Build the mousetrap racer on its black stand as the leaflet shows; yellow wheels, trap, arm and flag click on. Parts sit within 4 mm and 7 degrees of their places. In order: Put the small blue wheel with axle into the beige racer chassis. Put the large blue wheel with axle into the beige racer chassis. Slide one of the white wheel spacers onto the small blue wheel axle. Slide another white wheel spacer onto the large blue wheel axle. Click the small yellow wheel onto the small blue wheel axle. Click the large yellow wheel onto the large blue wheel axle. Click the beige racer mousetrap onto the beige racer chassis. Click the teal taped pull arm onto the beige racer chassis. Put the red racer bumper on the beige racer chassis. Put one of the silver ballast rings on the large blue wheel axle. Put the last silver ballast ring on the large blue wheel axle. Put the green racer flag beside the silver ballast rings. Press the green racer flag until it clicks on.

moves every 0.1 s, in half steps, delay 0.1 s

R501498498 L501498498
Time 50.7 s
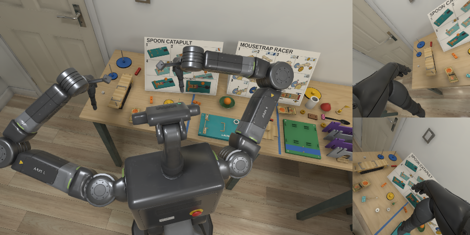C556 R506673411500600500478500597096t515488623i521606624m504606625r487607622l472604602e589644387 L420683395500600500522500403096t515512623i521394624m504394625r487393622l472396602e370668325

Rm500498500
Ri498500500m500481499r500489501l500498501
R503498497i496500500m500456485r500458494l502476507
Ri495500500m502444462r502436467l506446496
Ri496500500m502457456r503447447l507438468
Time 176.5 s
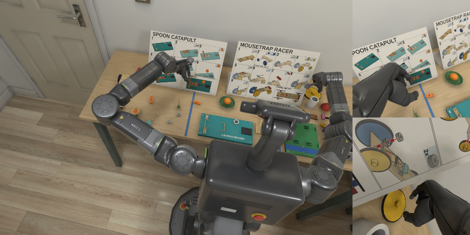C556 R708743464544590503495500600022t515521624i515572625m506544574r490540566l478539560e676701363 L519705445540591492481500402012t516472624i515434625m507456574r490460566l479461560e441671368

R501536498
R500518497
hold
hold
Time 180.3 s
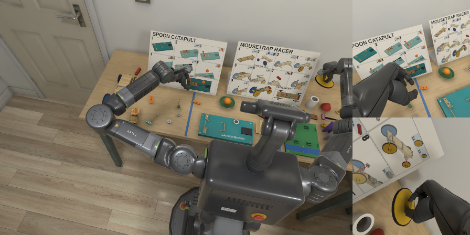C556 R707717460531595499499501600007t515531624i515561626m506545563r490542557l478541552e678689362 L519708432543590492481500402005t516468624i516440625m506457574r490460565l478461559e435676359

R487390468497508526500t501509498i501492498 L499508457t500500501i500501500m499500500r500500501l501500500
R474398465497510529500 L500502479498500499500t500497499i500504499m500500499r500500499l500500499
R457410464497510529500e501452493 L499500492t499503501i499497501m500500501r500500501l500500501
R434430460498508530500 Lt500501500
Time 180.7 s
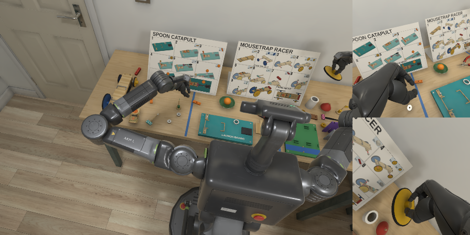C556 R703696454513599496505504600007t515531624i516561626m506545563r490543557l478542551e677677364 L519710423545589491481500402003t515467624i516441625m506457573r490460566l479461559e432680352

R417450459498508530500
R404474459500508528500t501510497i501490496
R399490462500506528500t501512497i501488496r500500499
R397500463501506527500t502513496i502487495
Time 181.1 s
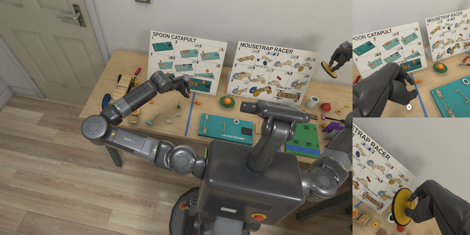C556 R687685446493600495509506599007t515531624i516561626m506545563r490543557l478542551e681677359 L519710423546588491481500402005t515467624i515439625m506456574r490460566l479461560e432681352

R396502465501506527500t502515495i502485495
R395502464501506527500t502517495i503484495
R396500465501506527500t502518494i503483494e511530483
R396500465501506527500
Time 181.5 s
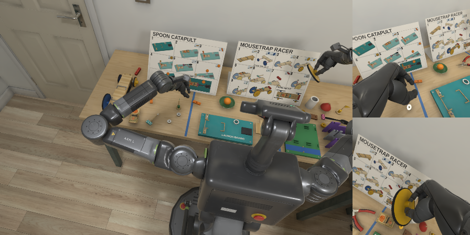C556 R666686439476597496512507599006t515531624i515561625m506545563r490543556l478542551e685685356 L519710423546588491481500402005t515467624i515439625m506456574r490460566l479461560e432681352

R396500465499506526500m500500499
R396502465499504526500
R396500465502504525500
R395500464502506525500
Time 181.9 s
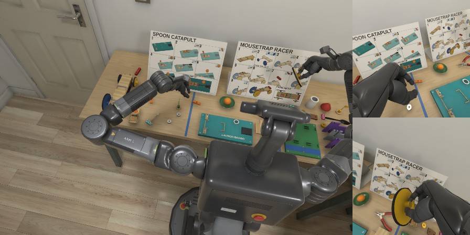C556 R645686432460591497515509598006t515532624i517561626m506545563r490543556l478542551e686690354 L519710423546588491481500402005t515467624i515439625m506456574r490460566l479461560e432680352

R396500465501506527500t502512497i501487496
R396502465501506527500t502507498i500492497
R398504466502504525500t502508498i501491497
R395508469502504525500i501492498m500500501
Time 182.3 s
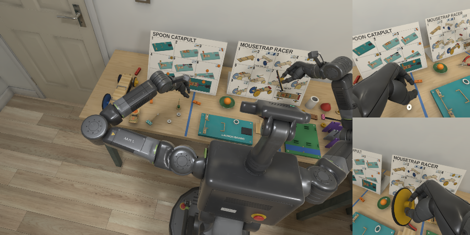C556 R624686425444583500517511598007t515531624i516561626m506545562r490543556l478542551e684696355 L519710423546588491481500402005t515467624i515439625m506456574r490460566l479461560e432680352

R397512473502504525500e481528516
R394518476504506527500t501508498
R395522479505506525500
R395528485505504525500
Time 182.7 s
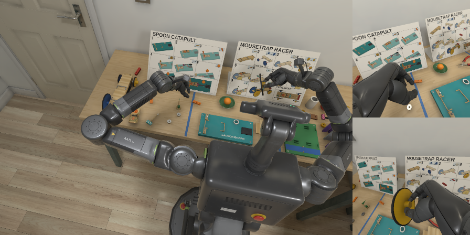C556 R602688420431572504519512597007t516531624i516561626m506545563r490543556l478542551e680701358 L519710423546588491481500402005t515467624i515439625m506456574r490460566l479461560e432680352

R398532487508504525500
R398534487508504525500
R398534487508504525500
R400532489506504524500
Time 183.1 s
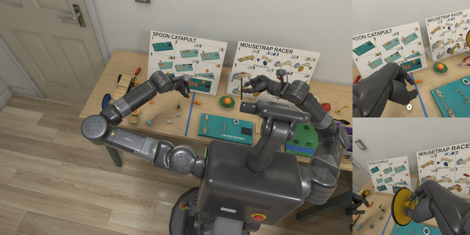C556 R581694417420559509520512597007t516531624i516561626m506545563r490543556l478542551e672712363 L519710423546588491481500402005t515467624i515439625m506456574r490460566l479461560e432680352

R407530490506504521500
R426524492506504518500
R448516493504502514500
R475508495502502507500
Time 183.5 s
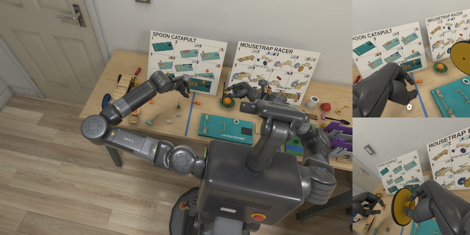C556 R562700416413547513520511597007t516531624i516561626m506545563r490543556l478542551e659723366 L518710423546588491481500402005t515467624i515439625m506456574r490460566l479461560e432680352

hold
hold
hold
hold
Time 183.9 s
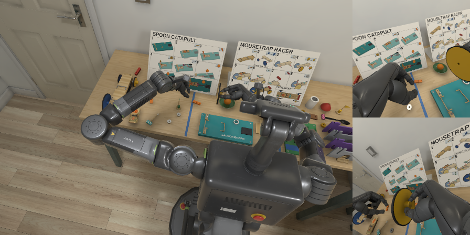C556 R558701415411544514521511597007t516531624i516561626m506545563r490543556l478542551e656725366 L519710423546588491481500402005t515467624i515439625m506456574r490460566l479461560e432680352

hold
Rt499508498i501491497
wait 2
B500502500
B499507500
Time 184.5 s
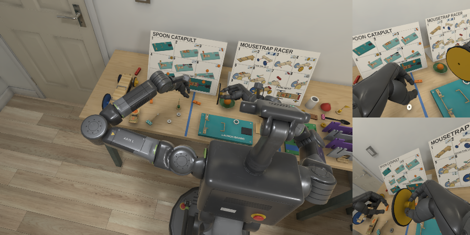C556 R558701415411544514521511597007t514531624i515561626m506545563r490543556l478542551e656725366 L519710423546588491481500402005t515467624i515439625m506456574r490460566l479461560e432680352

R501498498 B499515500
Rt502508498 B498523499
B498531499
B497537499
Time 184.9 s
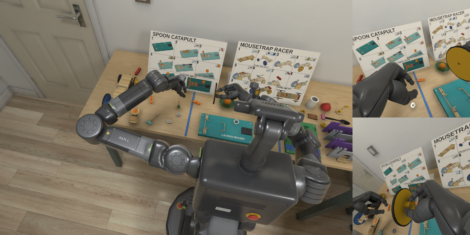C556 R552701416411544514521511597007t515531624i515561626m506545563r490543556l478542551e651725367 L513710424546589491481500402005t515467624i515439625m506456574r490460566l479461560e427680353

B496544500
B495550499
B495556499
B495560499
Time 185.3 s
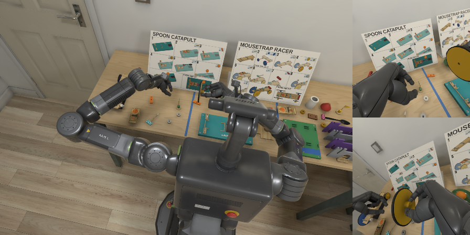C556 R534701418411544515521511597007t515531624i515561626m506545563r490543556l478542551e634725369 L494710426546588491481500402005t515467624i515439625m506456574r490460566l479461560e410680355

B495563499
B494566499
L501498498 B494567498
B494568499
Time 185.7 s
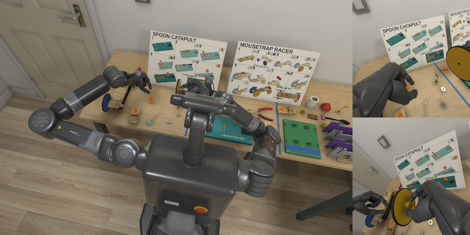C556 R508701421412544515522511597007t515531624i515561626m506545563r490543556l478542551e609725371 L468710429546588490480500402005t515467624i515439625m506456574r490460566l479461560e385680358

B494568498
B494567499
B495564498
B495562499
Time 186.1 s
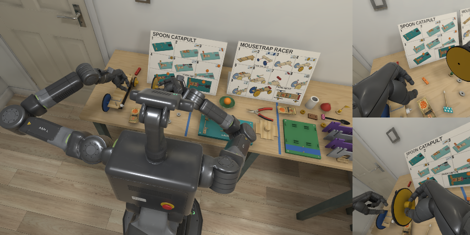C556 R480701424412544515522511597007t515531624i515561626m506545563r490543556l478542551e581725374 L441710432546588490480500402005t515467624i515439625m506456574r490460566l479461560e357680362

B495557499
B495552499
B496547499
B497541499
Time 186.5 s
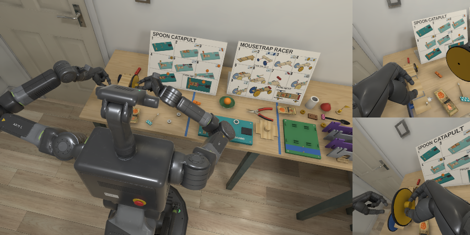C556 R458701427412544516522511597007t515531624i515561626m506545563r490543556l478542551e558725376 L418710435546588490480500402005t515467624i515439625m506456574r490460566l479461560e334680366

B497533500
B498526500
B499518500
B499511499
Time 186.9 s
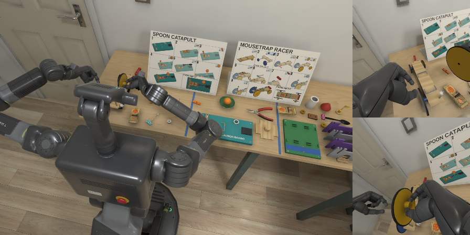C556 R445701429412544516522511597007t515531624i515561626m506545563r490543556l478542551e544725378 L405710437546588490480500402005t515467624i515439625m506456574r490460566l479461560e319680368

hold
hold
hold
hold
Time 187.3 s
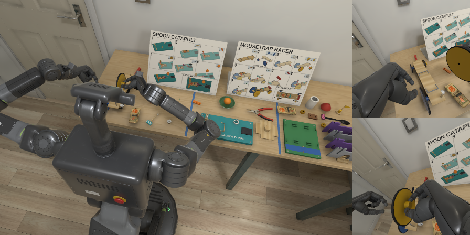C556 R444701429412544516523511597007t515531624i515561626m506545563r490543556l478542551e541725378 L404710437546588490479500402005t515467624i515439625m506456574r490460566l479461560e317680368

hold
R500518497 L500520497
R502540494 L504542493
R505572491 L505574488
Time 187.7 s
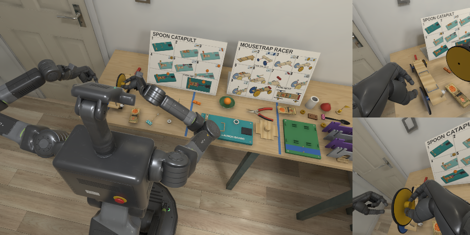C556 R443704429412544516523511597007t515531624i515561626m506545563r490543556l478542551e541726378 L404713437546588490479500402005t515467624i515439625m506456574r490460566l479461560e317681368

R506588490 L505592488
R505604488e513554441 L505604488
R503606490e512548439 L505600488
R503604490e509544440 L503580490
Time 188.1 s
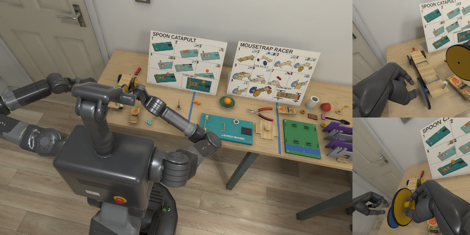C556 R444722427412544516523511597007t515531624i515561625m506545563r490543556l478542551e543736368 L405731435546588490479499402005t515467624i515439625m506456574r490460566l479461560e316684366

R503598490e505540441 L502558491
R502576491t501510497 L501526496
R502556494t501509498i501492498
R503528497i501491498 L501498498
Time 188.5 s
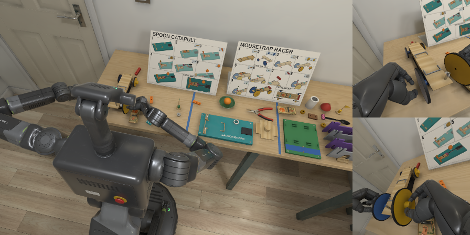C556 R444740425412544516522511597007t515531624i515561626m506545563r490543556l478542551e545744357 L405742434546588490479500402005t515467624i515439625m506456574r490460566l479461560e316685367

R503510497500500497500i501492498
Rt501508498
R501496498500500500500
hold
